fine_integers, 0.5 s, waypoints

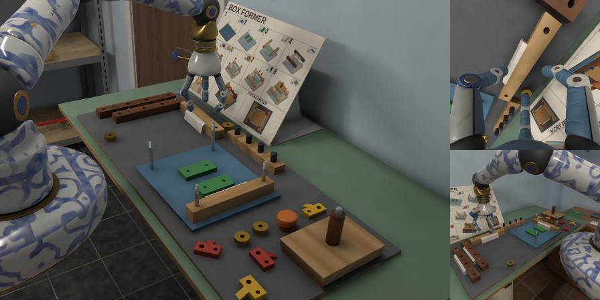R 592 244 70, 0 -1 -100, 100 -5 0, 65, tips 0 -40 147, 35 21 147, -34 20 147. Base. Camera 1 -744 609, 48 71 -51, 84 -54 3
59199,24391,6950,22649,21605,-82,6456,0,-4049,14692,3485,2053,14670,-3433,2033,14674,0,0,0

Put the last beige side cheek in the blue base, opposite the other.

58653,24742,3368,22522,21802,14,6504,0,-4048,14697,3510,2084,14623,-3465,2045,14679,-4,-6,0
